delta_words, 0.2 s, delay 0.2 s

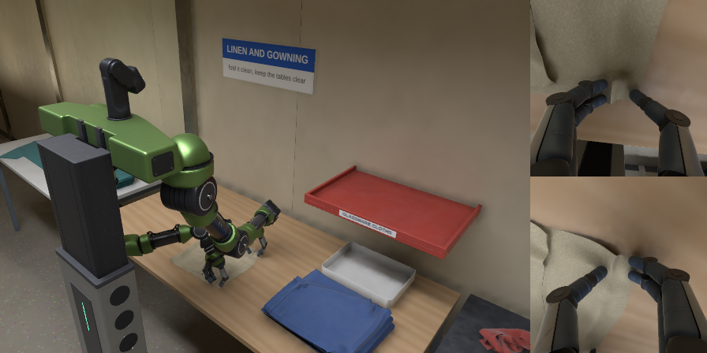R -35 1090 1499, 2 100 1, 98 -2 -18, 28, tips 0 -24 145, 12 22 147, -12 20 147. L -186 1090 1292, 1 100 1, 81 0 -59, 30, tips 0 24 145, 12 -23 146, -12 -24 146. Base. Camera 1107, 1 43 90, 100 -1 0

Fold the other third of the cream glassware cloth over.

R left 4 down 4 near 1 tipaway 0 close 13t500506500i500492500m500491500 L left 4 down 3 away 2 tipaway 0 close 12t500494500i500506500m500505500 B500500500
